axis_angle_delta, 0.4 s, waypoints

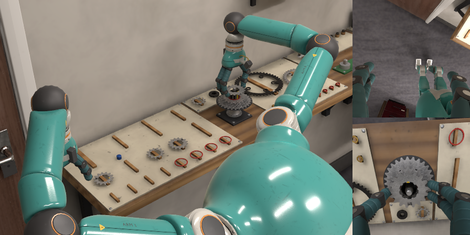R 379 -574 955, 1 2 -100, 38 92 2, 65, tips 0 -46 146, 12 37 147, -12 37 147. L 399 252 1105, 0 0 -100, 0 -100 0, 126, tips 0 75 145, 12 -74 147, -12 -74 147. Base. Camera -331 964 1913, 44 -72 -53, -87 -50 -5

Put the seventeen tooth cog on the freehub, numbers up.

right position: 0.0 0.0 -0.7; rotation: -0.70 -0.56 -0.44 1.1; gripper: 5.1; thumb: 0.0 0.9 0.0; index: 0.0 -0.7 -0.1; middle: 0.0 -0.7 -0.1
left position: 0.0 0.0 0.0
base: -0.1 0.0 0.0
